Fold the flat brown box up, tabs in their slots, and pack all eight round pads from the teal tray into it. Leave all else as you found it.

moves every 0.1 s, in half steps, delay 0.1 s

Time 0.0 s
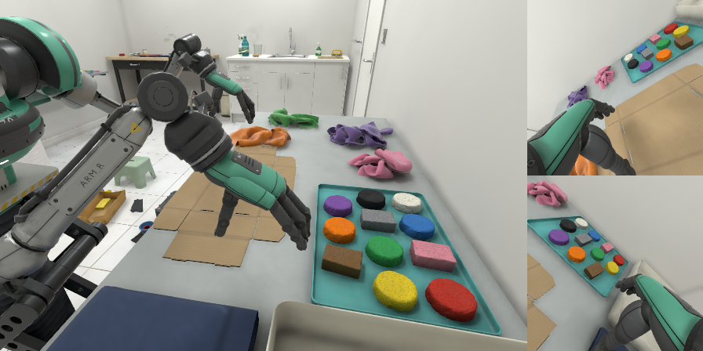C528 R498566333499600500600501495096t515488623i521606624m504606625r487607622l472604602e413562297 L477556450501600500400501505096t515512623i521394624m504394625r487393622l472396602e395565476

hold
B499502499
B496506498
B492512496
B489518494
B485525492
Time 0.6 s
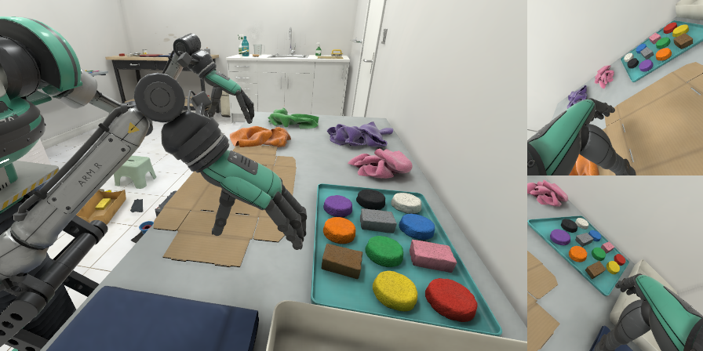C528 R496566335499600500600501495096t515488623i521606624m504606625r487607622l472604602e411562299 L476556451501600500400501506096t515512623i521394624m504394625r487393622l472396602e395565478

B482530490
B479535488
R498498502 B477538487
B475542486
B473544485
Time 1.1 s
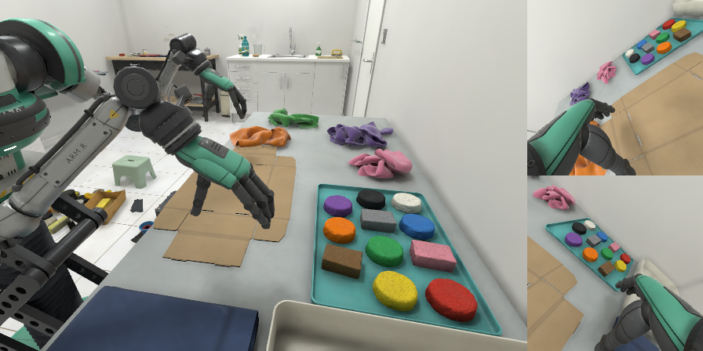C528 R485566347499600500600501491096t515488623i521606624m504606625r487607622l472604602e400562314 L469556465501600500400501510096t515512623i521394624m504394625r487393622l472396602e390565493

B472546484
B472546484
B473546484
B473545484
B474544485
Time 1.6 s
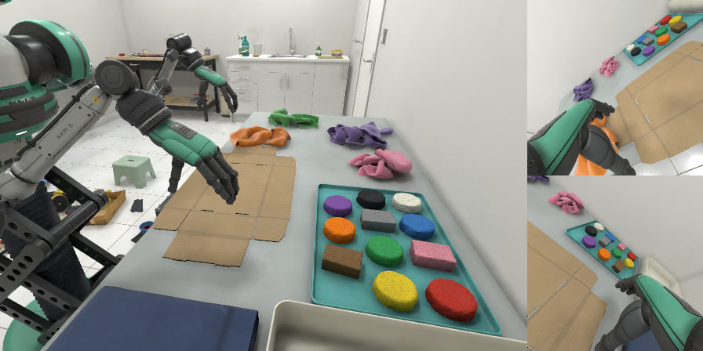C528 R470566365499600500599501485096t515488623i521606624m504606625r487607622l472604602e383562335 L461556483501600500401501515096t515512623i521394624m504394625r487393622l472396602e383565515

B476541486
B478537488
B480532489
B483527491
L499498496 B486522492
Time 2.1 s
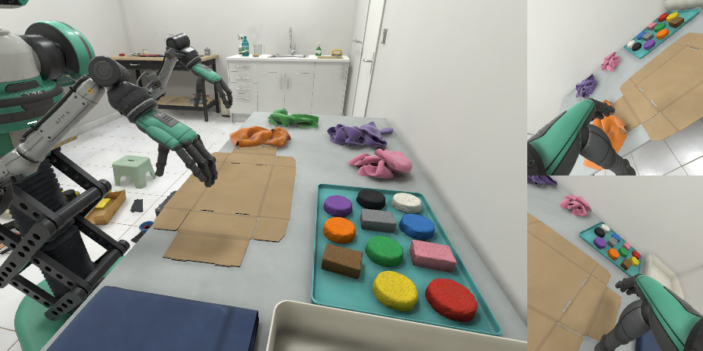C528 R459566380499600500598501480096t515488623i521606624m504606625r487607622l472604602e370562355 L455557498501600500402501520096t515512623i521394624m504394625r487393622l472396602e379565535

B490516494
B494510496
hold
hold
hold
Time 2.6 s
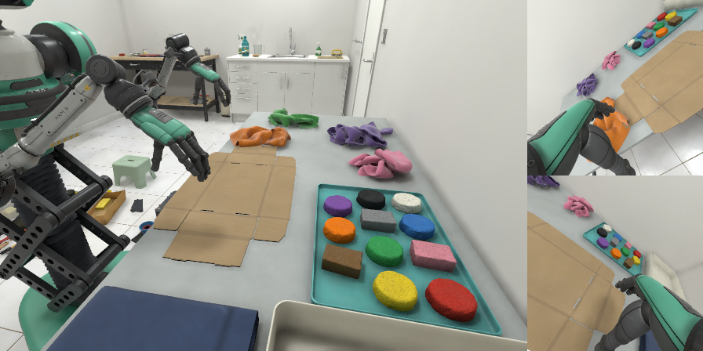C528 R455566384499600500598501479096t515488623i521606624m504606625r487607622l472604602e365562363 L454556503501600500402501521096t515512623i521394624m504394625r487393622l472396602e378565542

hold
hold
hold
hold
hold
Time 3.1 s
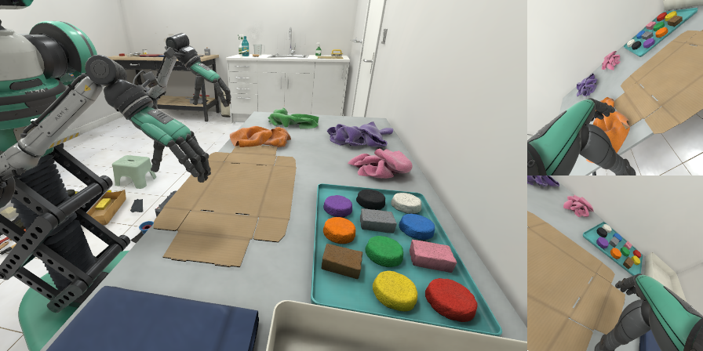C528 R455566384499600500598501479096t515488623i521606624m504606625r487607622l472604602e365562362 L454556502501600500402501521096t515512623i521394624m504394625r487393622l472396602e378565542

hold
Rt500496499i500505498m500502499r500501500
Rt498488494i500514493m500509495r500506497l500502498
Rt501481488i500517489m500515490r500514492l499509494
Rt503481486i500519485m500516488r500516489l499513490
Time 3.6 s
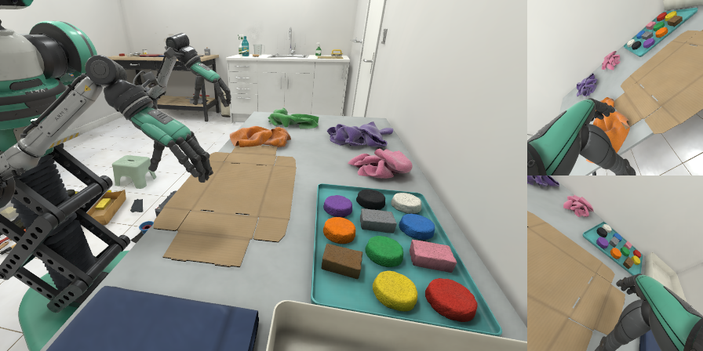C528 R455566384499600500598501479096t514480620i521613621m504612622r487610620l472605602e365562362 L454556502501600500402501521096t515512623i521394624m504394625r487393622l472396602e378565542

Rt500487489m500515488r500516487l497519483
Rt500494494m500510492
Rt497498498r500507494l499507492
Rt499499499i500501499l500503496
R504502497t500503502i500496503m500497503r500497503l501497503 L507504497
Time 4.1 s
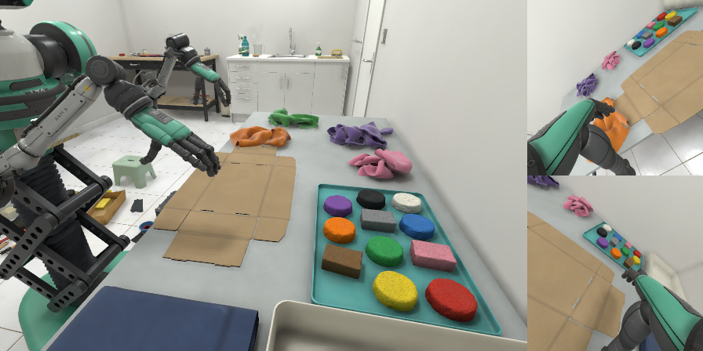C528 R455566384499600500598501479096t514464607i521629607m504630608r487630605l470623586e365562362 L454556502501600500402501521096t515512623i521394624m504394625r487393622l472396602e378565542

R518514486500500502500t501504504i500495504m500495504r500495504 L542520488500498502500
R534526475501498504500i500495504m500495504r500495504 L577538477503498506500
R543534469499498506500i500501500m501500500 L594546472503498506500
R543536469499498506500t500505502i500498501m500499500 L596548471503498506500
R541532472499498504500t500501501i500499501m500499501 L596548471503498504500
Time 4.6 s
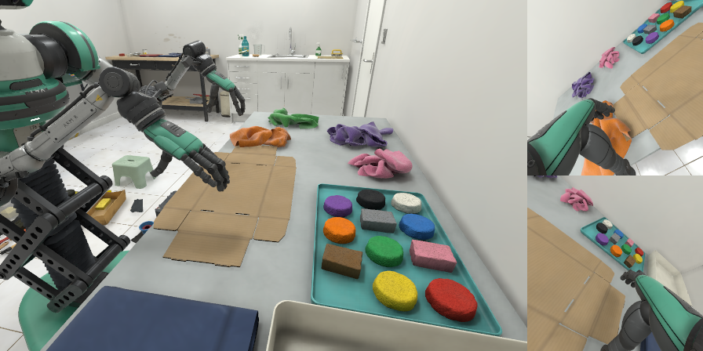C528 R462572379495600500598505480096t515468611i521626611m504626612r487625609l471618592e367561363 L469564498497600501402496520096t515512623i521394624m504394625r487393622l472396602e385563537

R539532470499498504500t500503502i500497502m500499501 L594546472503498504500
R541532470499498504500t500508505i500495503m500497502 L594546472503498504500
R541532470501498504500t500499500i500500501m500500501 L596546471503496504500
R541532470501498504500i500502499 L596548471
R537530472m500501500 L587542475502498502500
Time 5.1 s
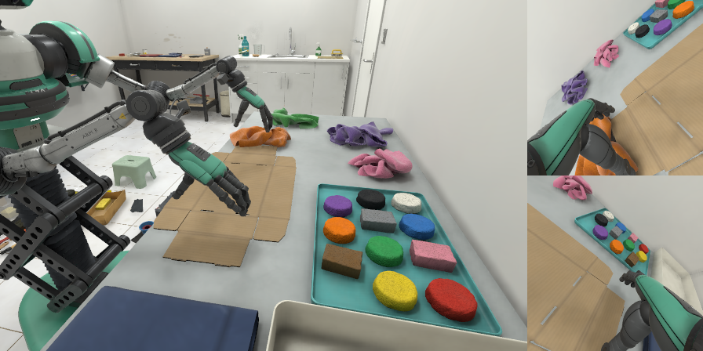C528 R473580371490600500598509482096t515473614i521622613m504624614r487625609l471618592e373555365 L494577490491599504402490518096t515512623i521394624m504394625r487393622l472396602e399556522

R521518484498500500500 L552526484
Rt500499499
hold
R496498503500500500500 L498498502
R500500500
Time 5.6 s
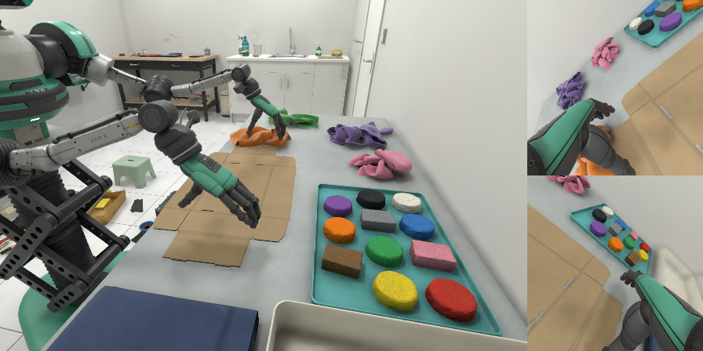C528 R477584368489599499598510482096t515469612i521624612m504625614r487625609l471618592e376552367 L503581488490599505402489517096t515512623i521394624m504394625r487393622l472396602e405550513

hold
hold
R498530502 L500530500
R498560502 L500560502
R498572502 L498572502
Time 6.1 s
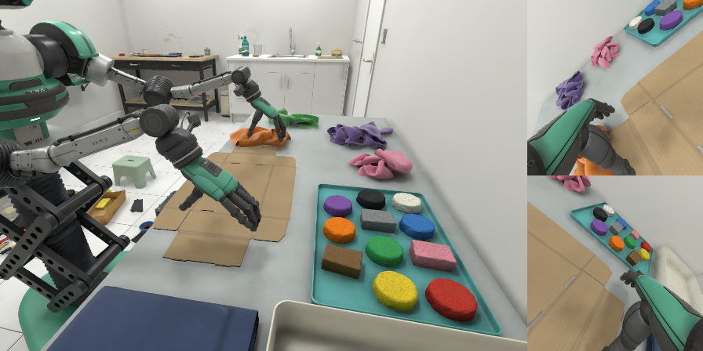C528 R477588368489599499598511482096t515469612i521624612m504625614r487625609l471618591e376552367 L503585488490599505402490517096t515512623i521394624m504394625r487393622l472396602e405550513

R500558500 L500560500
R498546500 L500546498
R498534500 L498534498
R500518500 L496522501
hold
